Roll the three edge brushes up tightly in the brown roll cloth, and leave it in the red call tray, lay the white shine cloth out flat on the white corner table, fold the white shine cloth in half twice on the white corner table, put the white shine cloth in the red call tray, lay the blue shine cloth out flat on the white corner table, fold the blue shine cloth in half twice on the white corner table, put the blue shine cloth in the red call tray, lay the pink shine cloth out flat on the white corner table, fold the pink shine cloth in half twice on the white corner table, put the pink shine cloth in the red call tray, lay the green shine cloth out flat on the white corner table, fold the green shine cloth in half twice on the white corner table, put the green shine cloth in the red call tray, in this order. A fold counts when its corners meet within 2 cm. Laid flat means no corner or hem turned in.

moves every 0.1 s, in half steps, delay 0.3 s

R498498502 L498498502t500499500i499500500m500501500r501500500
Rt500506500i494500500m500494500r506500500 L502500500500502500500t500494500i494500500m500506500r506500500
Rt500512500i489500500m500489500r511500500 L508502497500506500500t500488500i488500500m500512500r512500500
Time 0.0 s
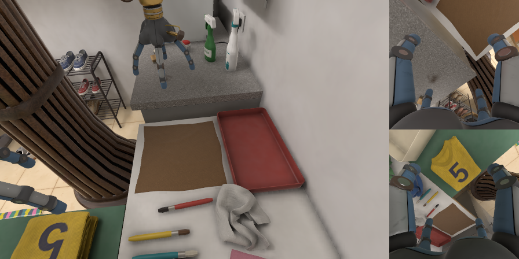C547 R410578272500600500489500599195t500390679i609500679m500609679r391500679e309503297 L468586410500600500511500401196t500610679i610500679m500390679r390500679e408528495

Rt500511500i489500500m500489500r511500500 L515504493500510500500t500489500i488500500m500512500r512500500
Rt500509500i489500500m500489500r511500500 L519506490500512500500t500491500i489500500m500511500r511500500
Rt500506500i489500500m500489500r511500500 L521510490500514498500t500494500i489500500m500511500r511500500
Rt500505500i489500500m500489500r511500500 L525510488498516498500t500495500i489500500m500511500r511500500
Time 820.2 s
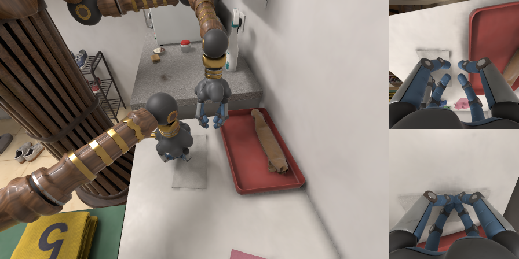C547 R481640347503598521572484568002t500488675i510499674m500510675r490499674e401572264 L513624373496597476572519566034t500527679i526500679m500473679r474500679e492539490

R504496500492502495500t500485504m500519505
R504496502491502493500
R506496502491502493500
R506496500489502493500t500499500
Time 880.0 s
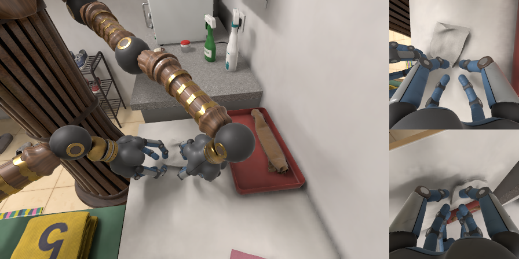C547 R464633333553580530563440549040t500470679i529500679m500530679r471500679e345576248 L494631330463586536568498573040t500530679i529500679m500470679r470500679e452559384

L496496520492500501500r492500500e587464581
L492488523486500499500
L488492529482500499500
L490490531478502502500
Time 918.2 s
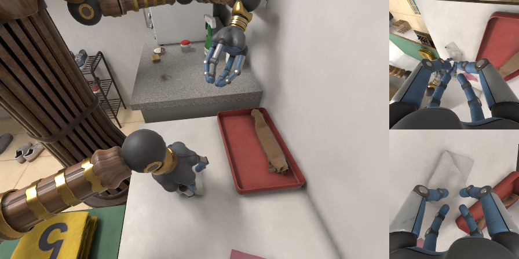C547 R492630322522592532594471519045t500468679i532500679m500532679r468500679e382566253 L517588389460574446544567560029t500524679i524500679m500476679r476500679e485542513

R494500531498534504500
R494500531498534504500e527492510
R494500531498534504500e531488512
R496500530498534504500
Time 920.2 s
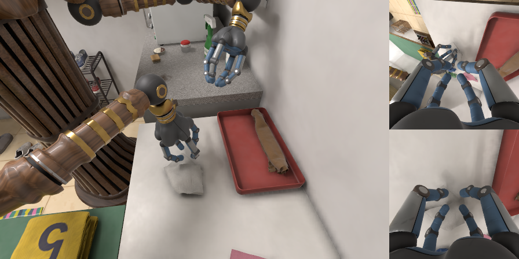C547 R489634346524597500569483429045t500468679i532500679m500532679r468500679e405565265 L517588390460574446544567560029t500524679i524500679m500476679r476500679e485542513

R498516500
R498516500
R498516500
R498512500e502506504
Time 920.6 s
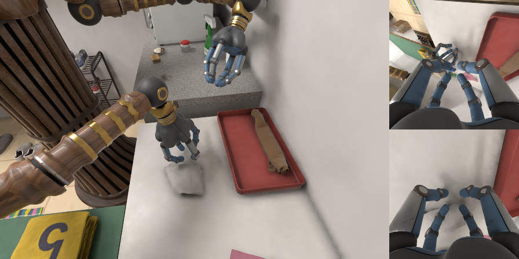C547 R489637346524597500568483429045t500468679i532500679m500532679r468500679e405567266 L517588390460574446544567560029t500524679i524500679m500476679r476500679e485542513

R498510498e502500502
R498508498
R498508500
R498504500
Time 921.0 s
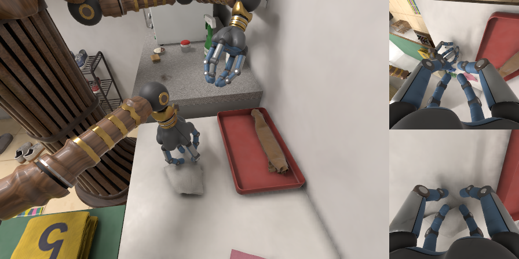C547 R489640346524597500568483429045t500468679i532500679m500532679r468500679e405568266 L517588390460574446544567560029t500524679i524500679m500476679r476500679e485542513

R498504500
Rt500499501r499500501
hold
hold
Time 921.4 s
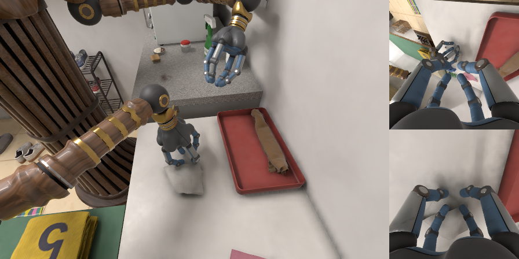C547 R489641346524597500569483429043t500469678i532500679m500532679r469500679e405569266 L517588390460574446544567560029t500524679i524500679m500476679r476500679e485542513

Rt500498502
R498504498t500500501i498500499m500498499r502500499
R496506496t500504498i492500497m500491497r508500497
R496508494t500509495i484500493m500484493r516500493
R496508496t500513494i479500490m500478490r521500490
R496506496t500513494i480500489m500479489r520500489
R496502496t500510495i486500492m500485492r514500492
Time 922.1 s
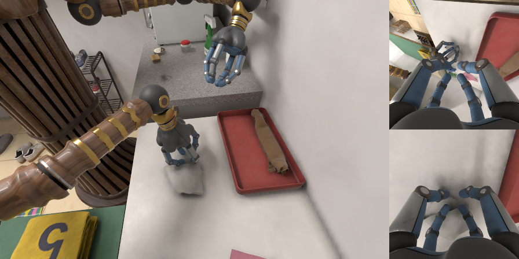C547 R488642345524597500569483429030t500475676i525500676m500525676r476500676e404569266 L517588390460574446544567560029t500524679i524500679m500476679r476500679e485542513

R494500496t500507497i491500496r509500495
Rt500505498i493501498m500492496r508500497
R496498498t500505498i493502497m500491495r509500496
R496498496t500506497i492502496m500490494r510500495
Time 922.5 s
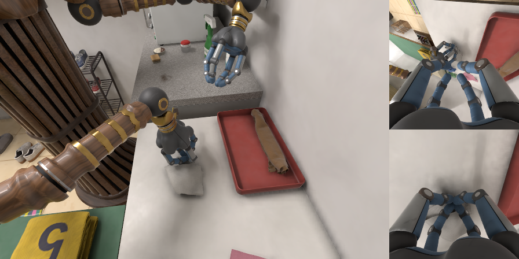C547 R488643345524597500568483429006t500485671i510498668m500510669r490500669e403570265 L517588390460574446544567560029t500524679i524500679m500476679r476500679e485542513

R496500496t500507497m499489494r511500494
R496500498i492502496
R494500498t500508496i491502495m499488493
R494500496m499487493r512500493
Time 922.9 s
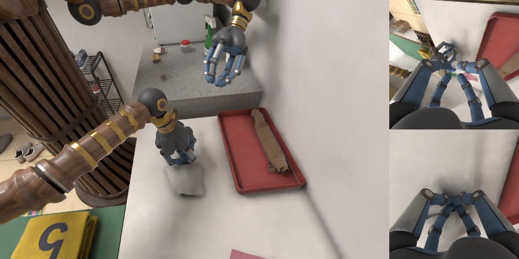C547 R487643344524597500568483429005t500486672i509498669m501511670r490500670e402570265 L517588390460574446544567560029t500524679i524500679m500476679r476500679e485542513

Rt500508496i490502495
R496500498i490502494
R496500496t500509496m499486492r513500493
R496502496t500509495i489502493r514500492
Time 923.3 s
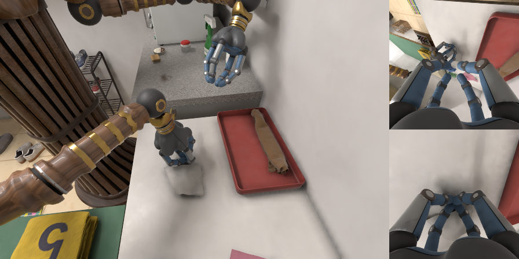C547 R487643343524597500568483429005t500486673i508498670m501511672r490500671e402570264 L517588390460574446544567560029t500524679i524500679m500476679r476500679e485542513

R494502496m500485491
R494502496t500510494
R496502496i488501493m499484490r514500491
R496502496
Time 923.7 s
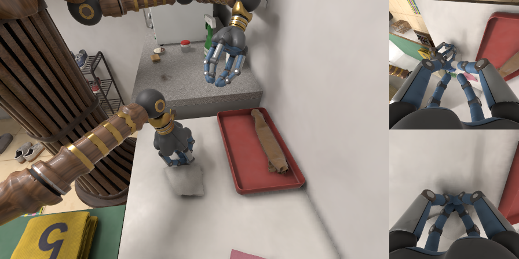C547 R486643343524597500568483429004t500487674i509499671m501511672r491500672e401570264 L517588390460574446544567560029t500524679i524500679m500476679r476500679e485542513

R496502496
R496500496r515499491
R496498496
R496496498
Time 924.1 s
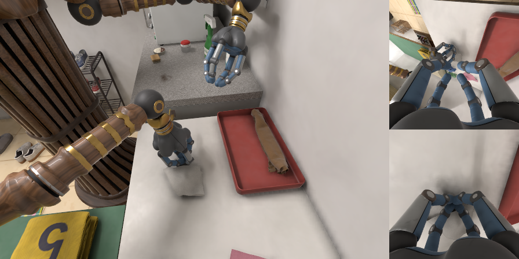C547 R486643342524597500568483429004t500487674i508498671m501511673r490501672e400570263 L517588390460574446544567560029t500524679i524500679m500476679r476500679e485542513

R498494498t500511494i487502492r515500490
R498494500
R498494500m499484490
Rm499483489r516500490
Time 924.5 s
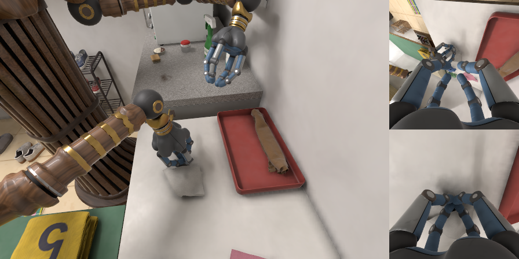C547 R485643342524597500568483429004t500486674i508498671m501511673r491500673e400570263 L517588389460574446544567560029t500524679i524500679m500476679r476500679e485542513

Rt500511493
hold
Rt500512493i486501491
hold
R498494500
R498492500m499482489r516500489
R498490500
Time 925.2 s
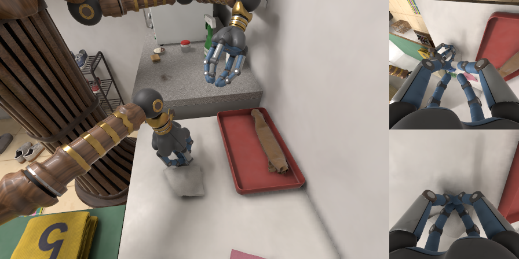C547 R485642342524597500568483429004t500487675i508499672m501511673r491500673e400570263 L517588389460574446544567560029t500524679i524500679m500476679r476500679e485542513

R498488500e506490502
R498488500e506488502
R498484500
R498480498
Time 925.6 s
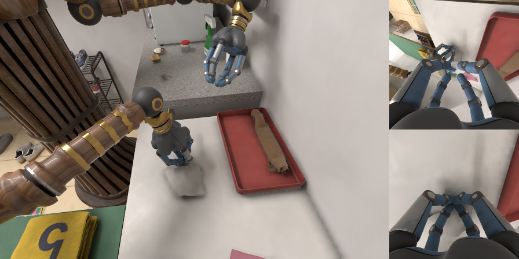C547 R485640342524597500568483429004t500487675i508498672m501510674r491500673e400568263 L517588389460574446544567560029t500524679i524500679m500476679r476500679e485542513

R498474494
R499468492
R499466492
R499466492
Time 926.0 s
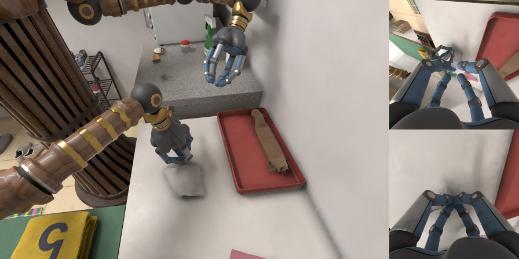C547 R485636341525597500568483429004t500487675i508498672m501510674r491500673e400566262 L517588390460574446544567560029t500524679i524500679m500476679r476500679e485542513

R499470492e502482498
R500476494e502482498
R498484496
R498492498
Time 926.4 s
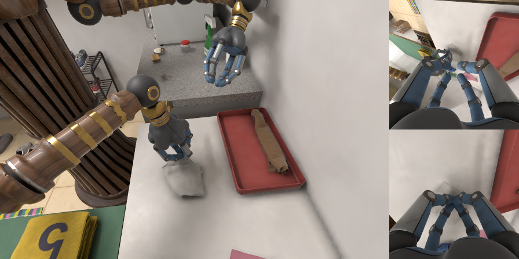C547 R485629340524597500568483429004t500487675i508498672m501510674r491500673e399562261 L517588389460574446544567560029t500524679i524500679m500476679r476500679e485542513

hold
hold
hold
Re502516504
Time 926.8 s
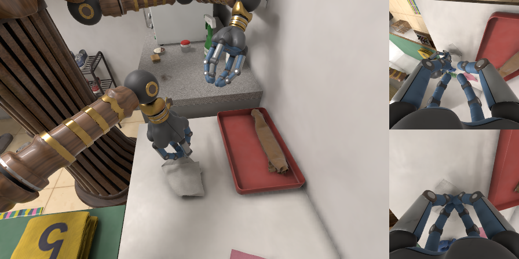C547 R486627339524597500568483429004t500487675i508498672m501510674r491500673e399560261 L517588389460574446544567560029t500524679i524500679m500476679r476500679e485542513

Re501540508
Re499558512
Re499560514
Re499560516
Re502560520
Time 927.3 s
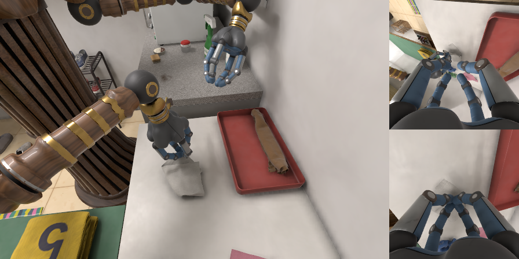C547 R485627339524597500569483429004t500487675i508498672m501510674r491500673e399568262 L517588390460574446544567560029t500524679i524500679m500476679r476500679e485542513

Re502558522
Re502556524
Re502548522
hold
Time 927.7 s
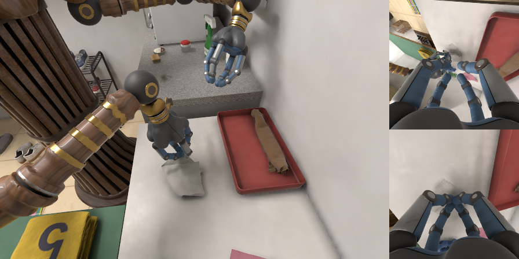C547 R485627339524597500569483429004t500487675i508498672m501510674r491500673e398581265 L517588389460574446544567560029t500524679i524500679m500476679r476500679e485542513

hold
hold
hold
R500490498498496498500
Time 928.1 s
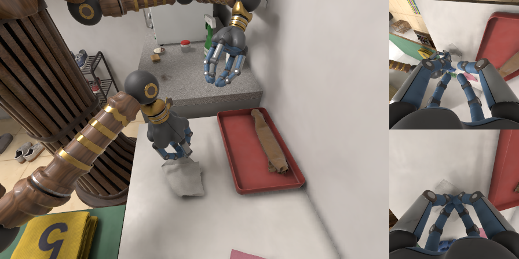C547 R486627339524597500569483429004t500487675i508498672m501510674r491500673e398587268 L517588389460574446544567560029t500524679i524500679m500476679r476500679e485542513

R500482496496492496500
R502476496494486496500
R502472496494482496500
R504466496494480494500
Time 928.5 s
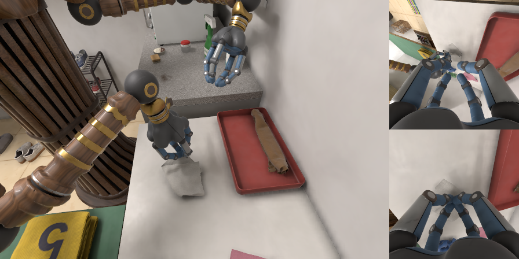C547 R486626339525597499570481431004t500487675i508498672m501510674r491500673e398585267 L517588389460574446544567560029t500524679i524500679m500476679r476500679e485542513

R504462494491478493500
R504458494491476493500
R506456494491476493500
R505456492489474493500e499462486
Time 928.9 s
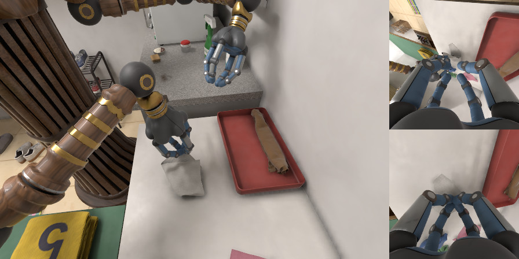C547 R487619338529596498578475442004t500487675i508498672m501510674r491500673e398580265 L517588390460574446544567560029t500524679i524500679m500476679r476500679e485542513

R505458492489474491500
R505456492491474493500
R505458492491474493500
R506460494491476493500
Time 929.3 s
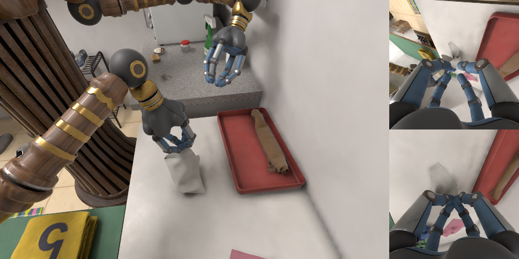C547 R489610336535594497586467461004t500487675i508498672m501510674r491500673e398572262 L517588389460574446544567560029t500524679i524500679m500476679r476500679e485542513

R504464494491480493500
R504468494492482495500
R502472496494484494500e495478492
R502478496496488496500
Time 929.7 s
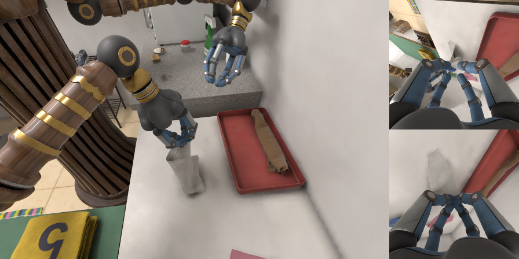C547 R491601334541591498589460480004t500487675i508498672m501510674r491500673e396567260 L517588389460574446544567560029t500524679i524500679m500476679r476500679e485542513

R500484498498490496500
R500490498
hold
R498498500
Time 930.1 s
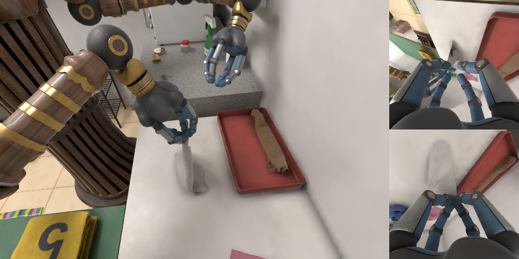C547 R492596333544590499590456492004t500487675i508498672m501510674r491500673e395563259 L517588389460574446544567560029t500524679i524500679m500476679r476500679e485542513

hold
hold
R498498500498500500500
hold
